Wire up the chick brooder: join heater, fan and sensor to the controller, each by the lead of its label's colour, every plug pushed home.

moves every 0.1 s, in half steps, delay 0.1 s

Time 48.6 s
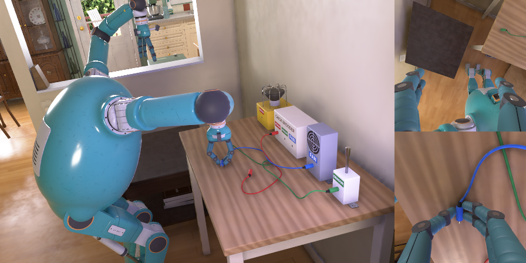C525 R504662529500600500600500500010t500484646i512511647m488511647e502580458 L435578643500600500550500413126t500575645i512426647m488426647e375551675

Rt500528485i500481490m500482490
Rt500528484i500480490m500480490
Rt500527485i500480490
R503498499
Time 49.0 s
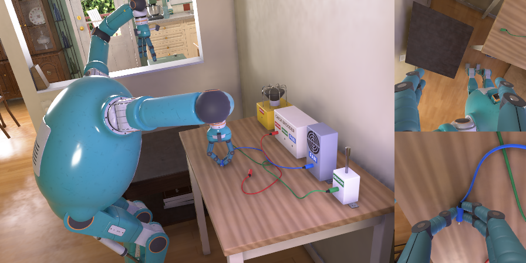C525 R504662529500600500600500499006t500487644i512510646m488510646e503580458 L435578643500600500550500413126t500575645i512426647m488426647e375551675

R501486498
R500472500t500523488i500483492m500483492
R500464500t500518491i500486494m500486494
R500472500
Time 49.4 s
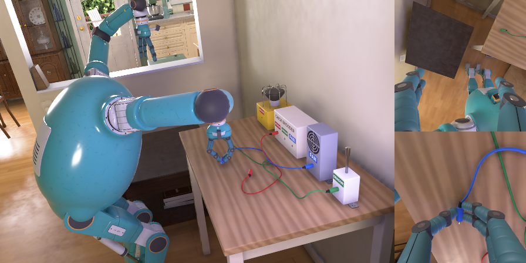C525 R504657529500600500600500499006t500487644i512510646m488510646e501578457 L435578643500600500550500413126t500575645i512426647m488426647e375551675

R500488500
hold
hold
R509496500500490500500
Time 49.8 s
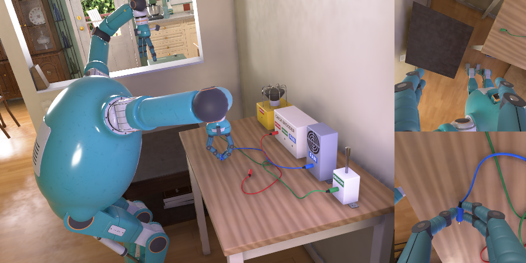C525 R504655529500600500600500499006t500487644i512510646m488510646e501578456 L435578643500600500550500413126t500575645i512426647m488426647e375551675

R521490499500480500500
R530484498500468500500
R538480497500456500500
R545480496500450500500
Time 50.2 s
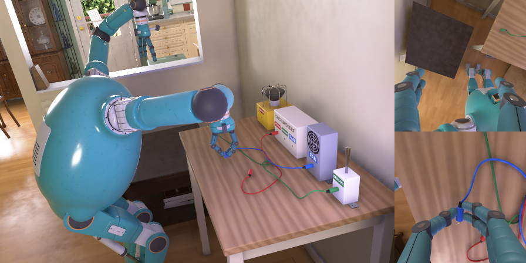C525 R510652528500600500597500523006t500487644i512510646m488510646e501577456 L435578643500600500550500413126t500575645i512426647m488426647e375551675

R547480495500448500500
R547484495498446499500e502490505
R547488497498444499500
R547492497500444500500
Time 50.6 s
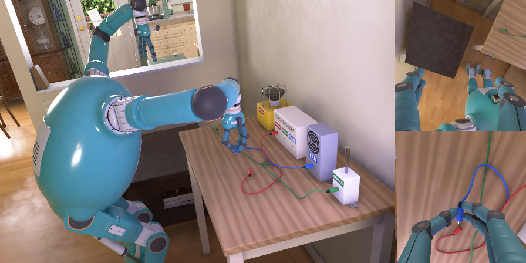C525 R521649527500600500580500560006t500487644i512510646m488510646e501576457 L435578643500600500550500413126t500575645i512426647m488426647e375551675

R546496494500446500500
R547500495498446499500
R547502497498446499500
R547504497500446500500
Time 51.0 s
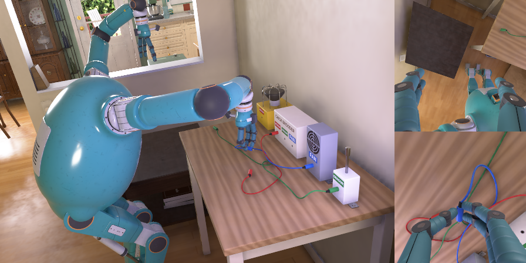C525 R531648527500600500550500587006t500487644i512510646m488510646e503577459 L435578643500600500550500413126t500575645i512426647m488426647e375551675

R547506497501444498500
R549508496499444497500
R551508497498446499500
R552508500500448500500
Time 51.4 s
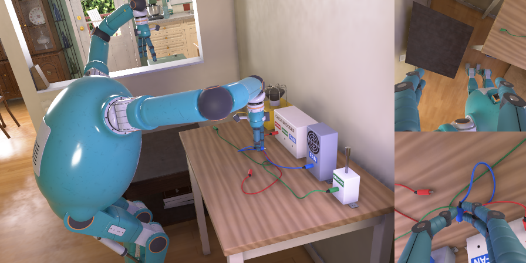C525 R542650526501600500511500599006t500487644i512510646m488510646e505579462 L435578643500600500550500413126t500575645i512426647m488426647e375551675

R551510501500450500500
R552512504501456498500e516506526
R553514507501464498500
R546512508498474499500
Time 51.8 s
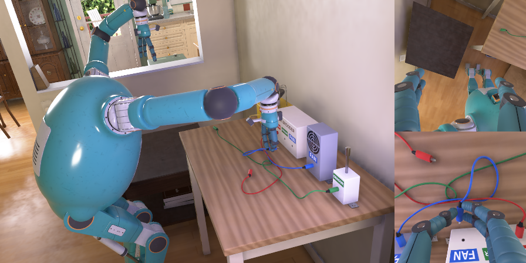C525 R552652527501600501481499598006t500487644i512510646m488510646e508581466 L435578643500600500550500413126t500575645i512426647m488426647e375551675

R535512507498482499500
R521506504501488498500
hold
hold
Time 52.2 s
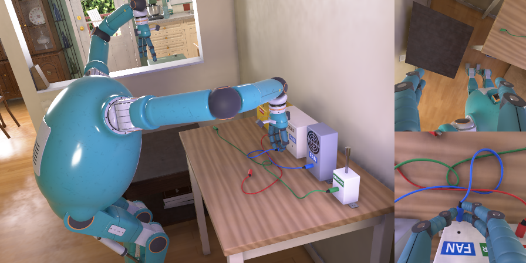C525 R559654528501600501468499595006t500487644i512510646m488510646e511583471 L435578643500600500550500413126t500575645i512426647m488426647e375551675

hold
hold
R507500504
R513500505497500501500
R516500504
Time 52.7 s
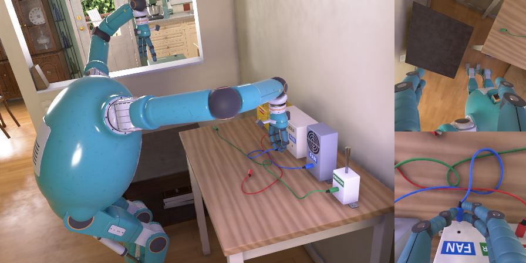C525 R559654528501600501468500595006t500487644i512510646m488510646e511583472 L435578643500600500550500413126t500575645i512426647m488426647e375551675

R516500504
R513500505
R513500502
R513500502
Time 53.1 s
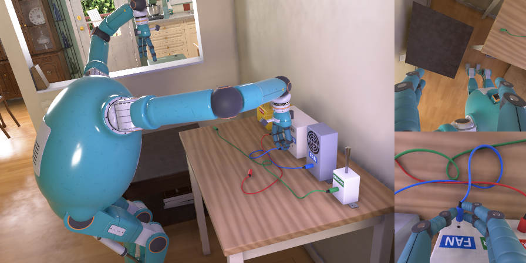C525 R563654529501600500468500595006t500487644i512510646m488510646e512584475 L435578643500600500550500413126t500575645i512426647m488426647e375551675

R510500503
R508500502
R509500500
R511500501t500520490i500485493m500485493
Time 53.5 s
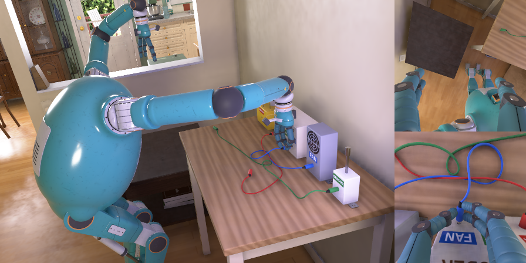C525 R565654529501600500468500595006t500487644i512510646m488510646e513585477 L435578643500600500550500413126t500575645i512426647m488426647e375551675

R511500501t500522489i500483492m500483492
R508500502t500525487i500481491m500481491
Rt500526486i500480490m500480490
hold
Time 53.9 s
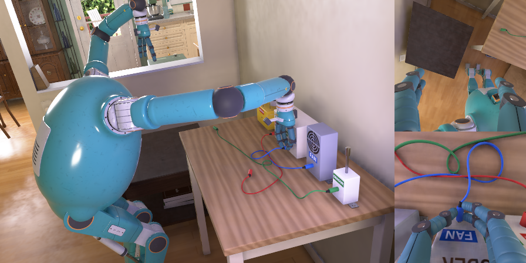C525 R565654529500600500468500595006t500488644i512511646m488510646e513585477 L435578643500600500550500413126t500575645i512426647m488426647e375551675

hold
R510500503t500529483i500477488m500477488
R513500502502502496500t500529482i500476487
R514500503
R514500503t500529482
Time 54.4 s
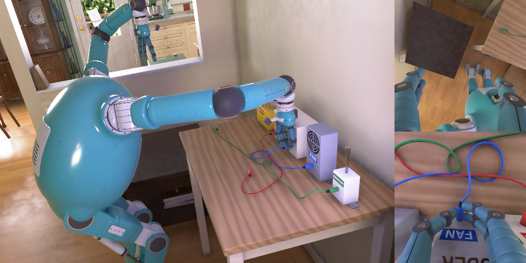C525 R566654530501600500469500595005t500488644i512511646m488510646e513585477 L435578643500600500550500413126t500575645i512426647m488426647e375551675

R514500503
R514500503
hold
hold
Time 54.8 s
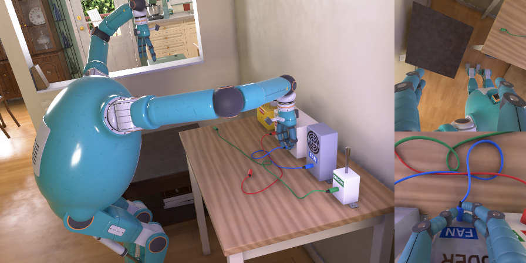C525 R567654530501600500469500595005t500488644i512511646m488510646e514585478 L435578643500600500550500413126t500575645i512426647m488426647e375551675

R510500503
R506500501501500498500
R502500501500500500500
R497500501
R497500501500500500500
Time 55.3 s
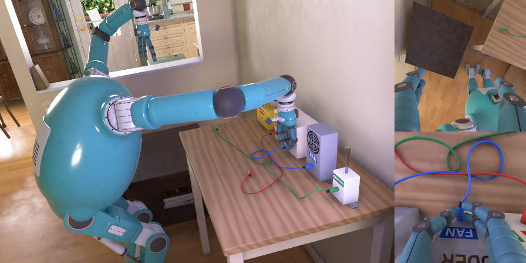C525 R566654530501600500469500595005t500488644i512510646m488510646e514585478 L435578643500600500550500413126t500575645i512426647m488426647e375551675

Rt500527484i500478489m500478489
Rt500522489i500482492m500483492
Rt500522488i500482491m500482491
Rt500524487i500481491m500481491
Rt500517492i500488494m500488494
R500500500t500502498i500500498m500500498
Rt500492501i500509500m500509500
R497498501t500490501i500510500m500510500
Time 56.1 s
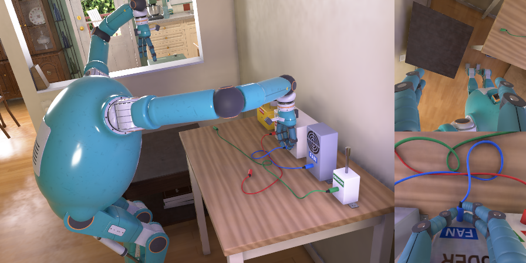C525 R566654530501600500469500595010t500486644i512513646m488513646e514585478 L435578643500600500550500413126t500575645i512426647m488426647e375551675

R494482499t500490501i500510501m500510501
R488464496500498500500t500495501i500505501m500505501
R470450493500490500500t500499500i500501500e484468474
R450444488499482502500m500499500
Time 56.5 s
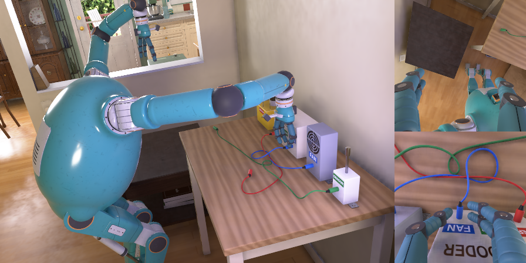C525 R563647529501600500466501594027t500477646i512521647m488522647e512581475 L435578643500600500550500413126t500575645i512426647m488426647e375551675

R438456480501468503500i500499500m500499500
R436476472501456503500
R445494467499450502500
R454508467499448502500
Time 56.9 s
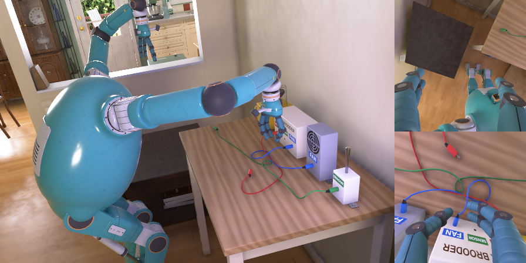C525 R550641523500600500439500579026t500478645i512521646m488521647e505577463 L435578643500600500550500413126t500575645i512426647m488426647e375551675

R459516466499448502500
R460518464499450502500
R457522460499450502500
R455524457501452503500
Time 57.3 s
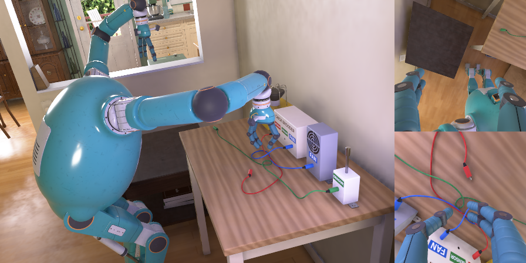C525 R540645515500600499413501550026t500478645i512521647m488521647e499577454 L435578643500600500550500413126t500575645i512426647m488426647e375551675

R452526453501460503500
R451528455500468500500
R457524460500476500500
R466518469500484500500
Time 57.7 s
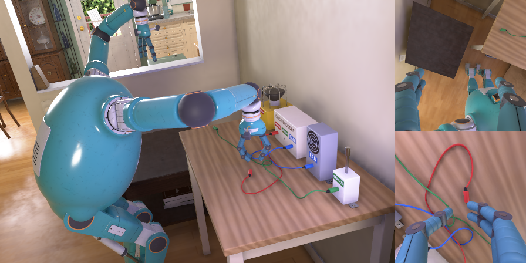C525 R530650506500600500404500526026t500478645i512521647m488521647e490575445 L435578643500600500550500413126t500575645i512426647m488426647e375551675

R481510484
R496502495499498502500
hold
R500500500
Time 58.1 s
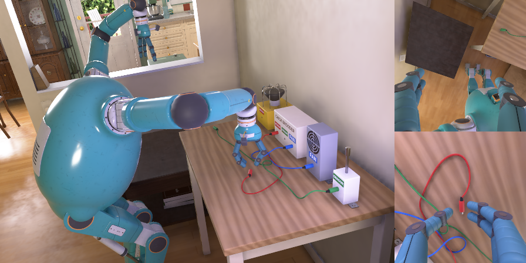C525 R528652503500600499403500523026t500478645i512521647m488521647e488575444 L435578643500600500550500413126t500575645i512426647m488426647e375551675

R500502500t500503500i500498500m500498500
R499512502505500498500t500507498i500495498m500495498
R498524504508500497500t500502500i500498500m500498500
R496532503505500498500t500508497i500493498m500493498
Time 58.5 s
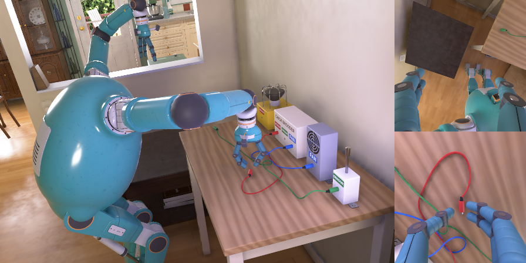C525 R527654504500600502403500523018t500482644i512518646m488518646e487575443 L435578643500600500550500413126t500575645i512426647m488426647e375551675

R496534503505500498500t500498501i500502501m500502501
R499530502t500507498i500495499m500495499
R500522500t500496502i500503501m500503501
R500512500
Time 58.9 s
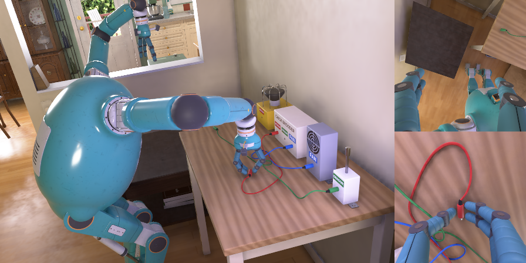C525 R527661504501600505403500523013t500486644i512515646m488515646e488576443 L435578643500600500550500413126t500575645i512426647m488426647e375551675

Rm500503501
hold
hold
R500506500t500505500i500496500m500495500
R501514503498500499500
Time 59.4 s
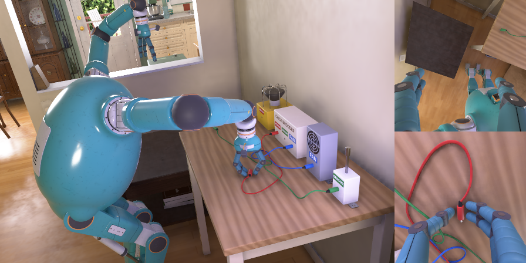C525 R527661504501600505403500523020t500481645i512518646m488518647e488576443 L435578643500600500550500413126t500575645i512426647m488426647e375551675

Rt500505500i500496500
Rt500505500i500496501m500495500
Rt500505500i500496501m500495500
Rt500503500m500499500
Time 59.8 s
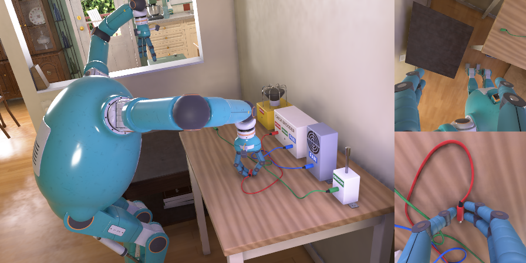C525 R527662505502600504403501523011t500486646i512515646m488513647e489576444 L435578643500600500550500413126t500575645i512426647m488426647e375551675

Rt500500499i500495500m500501499
Rt500507497i500496498m500495498
R500510500t500517492i500489495m500486494
Rt500527486i500482492m500478491
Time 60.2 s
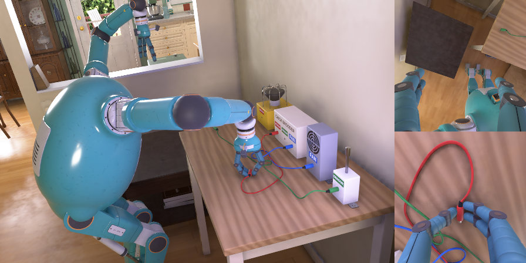C525 R527662505502600504403501523008t500487645i512513646m488512646e489576444 L435578643500600500550500413126t500575645i512426647m488426647e375551675

R500506500t500528485i500480491m500477490
R498496499i500480491m500477489
R500484500t500526485
R500470500t500524487i500482492m500480490
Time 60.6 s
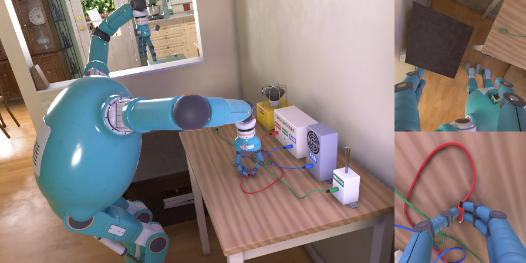C525 R527661505501600504403501523005t500489645i512512646m488512646e489576444 L435578643500600500550500413126t500575645i512426647m488426647e375551675

R500464500t500518491i500486495m500484493
R500474500
hold
Ri500486494
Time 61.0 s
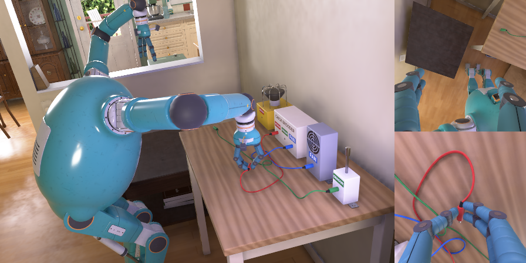C525 R527655505502600504403501523006t500489645i512512646m488512647e487575443 L435578643500600500550500413126t500575645i512426647m488426647e375551675

hold
R501500503
R502492519500504500500
R501482537500510500500
R503474560500516500500
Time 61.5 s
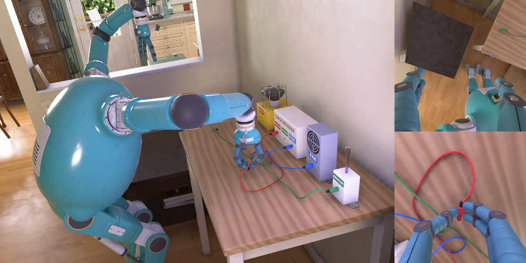C525 R527654507502600504403501525006t500489645i512512646m488512647e489575444 L435578643500600500550500413126t500575645i512426647m488426647e375551675

R504470581500522500500e549508545
R505472597500526500500e558506561
R505482604500526500500e560504571
R504494606502526501500
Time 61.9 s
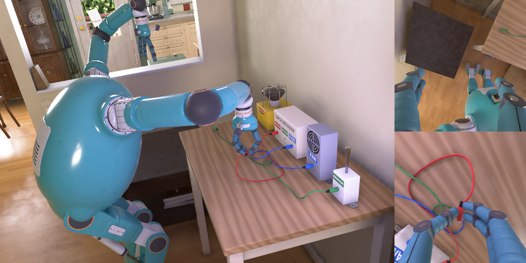C525 R528648525502600503409501541006t500489645i512512646m488512647e502577457 L435578643500600500550500413126t500575645i512426647m488426647e375551675

R504500606502528501500
R504504606501530498500
R504506606501528498500
R504506607500528500500
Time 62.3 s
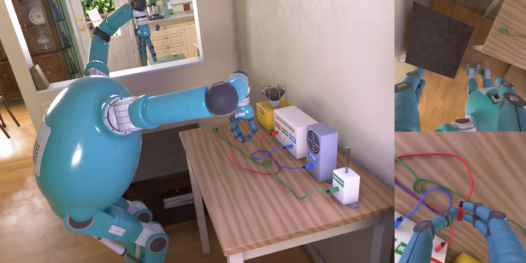C525 R529648546503600503418500557006t500489645i512512646m488512647e510579472 L435578643500600500550500413126t500575645i512426647m488426647e375551675

R504504607500528500500e528510600
R504504606501528498500e520504602
R504504606503528499500e512506600
R504506606503528499500t500520489i500485493m500483492e504510601
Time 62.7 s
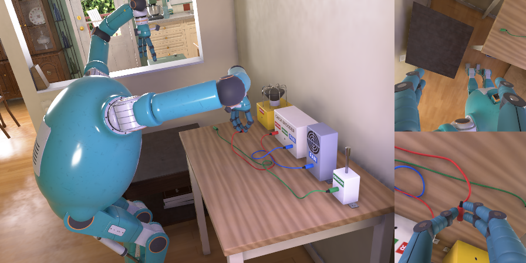C525 R530649572503600502434500575006t500489645i512512646m488512647e517582500 L435578643500600500550500413126t500575645i512426647m488426647e375551675

R505506604501528498500t500523488i500483492m500481491
R513506599501528498500t500525486i500481491m500479490
R522510588501528498500t500522487i500483492m500481491
R536512561501524498500t500525486i500481491m500479490
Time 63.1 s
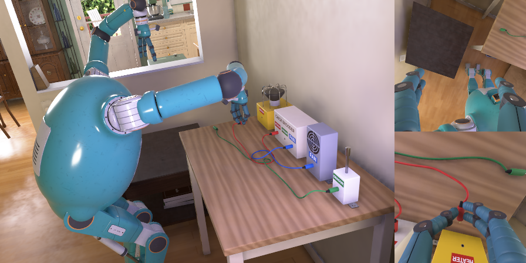C525 R532651595504600502452500588006t500489645i512512646m488512646e515586523 L435578643500600500550500413126t500575645i512426647m488426647e375551675

R546514537501520498500t500526485i500480491m500478490
R546514519501516498500t500524487i500482492m500480491
R536512509501512498500t500521489i500484493m500482492
R521506504t500519491i500486494m500484493
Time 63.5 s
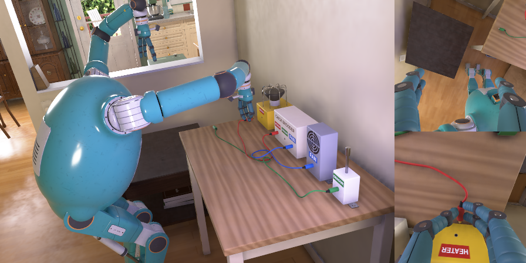C525 R540653602504600501464500593005t500489645i512512646m488512647e513589531 L435578643500600500550500413126t500575645i512426647m488426647e375551675

hold
hold
hold
R507500499
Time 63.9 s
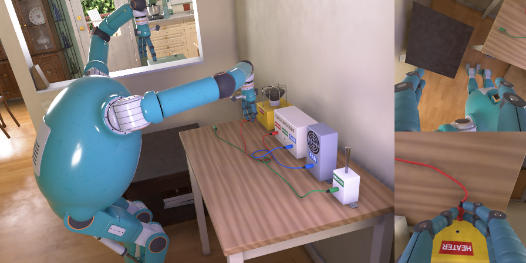C525 R543654603505600501466500594006t500489645i512512646m488512647e513590533 L435578643500600500550500413126t500575645i512426647m488426647e375551675

R513498500
R515498501
R515498501
R513498500
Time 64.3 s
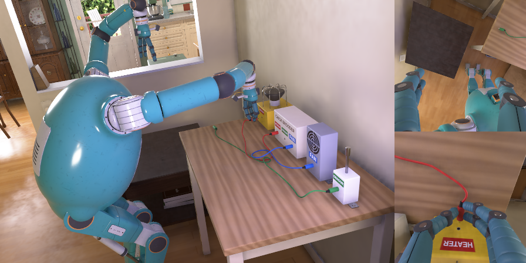C525 R545654603505600501466500594006t500489645i512512646m488512647e512590534 L435578643500600500550500413126t500575645i512426647m488426647e375551675

R513500502
R513500502
R510500503
R508500502501500498500
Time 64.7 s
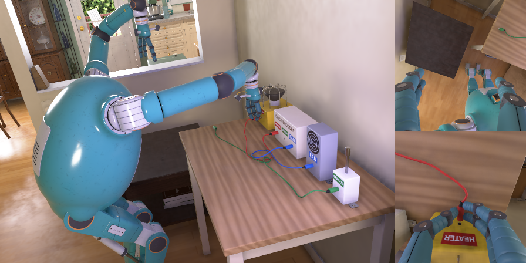C525 R548654603505600501466500594006t500489645i512512646m488512647e511591536 L435578643500600500550500413126t500575645i512426647m488426647e375551675

R508500502
R511500501t500520489i500485493m500483492
R513500502501502498500t500523487i500483492m500481491
Rt500525485i500481491m500479490
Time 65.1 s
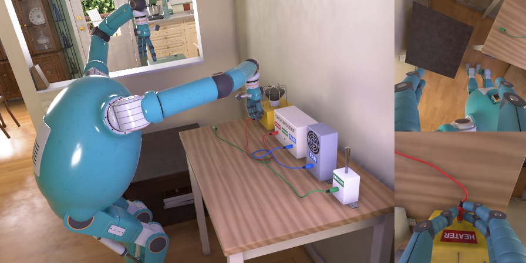C525 R549654603505600502466500594006t500489645i512512646m488511647e511591537 L435578643500600500550500413126t500575645i512426647m488426647e375551675

Rt500526484i500480490m500478489
hold
Rt500526485
Rt500528483i500478489m500476488
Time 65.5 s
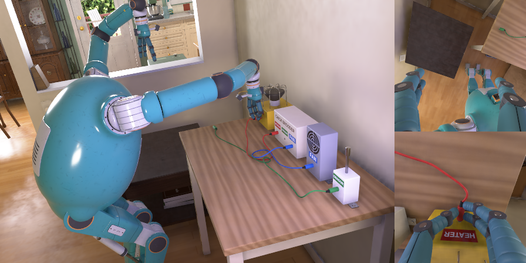C525 R550654604505600502467500594005t500489645i512512646m488511646e511591537 L435578643500600500550500413126t500575645i512426647m488426647e375551675

R511500501t500529481i500477488m500475487
R514500503501500498500i500476488m500474487
R515500501t500530481
R517500502
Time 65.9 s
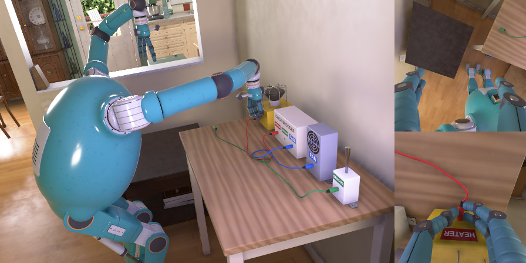C525 R550654604505600502467500594005t500490644i512512646m488511646e511591538 L435578643500600500550500413126t500575645i512426647m488426647e375551675

R517500502502500496500
R517500502
hold
hold
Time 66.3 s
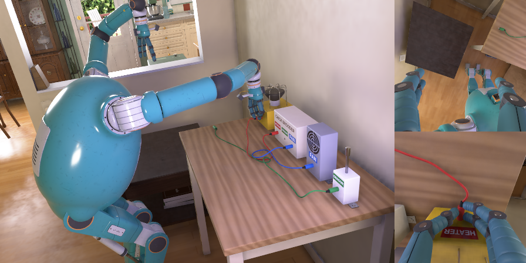C525 R551654604506600502466500594005t500490644i512512646m488511646e510592538 L434578643500600500550500413126t500575645i512426647m488426647e375551675

R513500502501502498500
R506500501500502500500
R503500499
R498500499500500500500
R498500499
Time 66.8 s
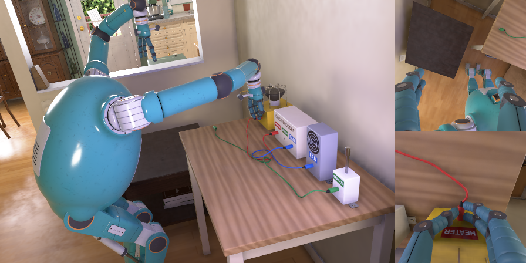C525 R551654604505600502466500594005t500490644i512512646m488511647e511591538 L435578643500600500550500413126t500575645i512426647m488426647e375551675

Rt500527483i500478489m500476487
Rt500522488i500482492m500480491
Rt500521489i500483493m500481492
Ri500484493
Rt500514493i500489495m500488494
R500500500t500500498i500500499m500499498
Rt500490501i500507501m500508500
R498498499t500489501i500508501m500509500
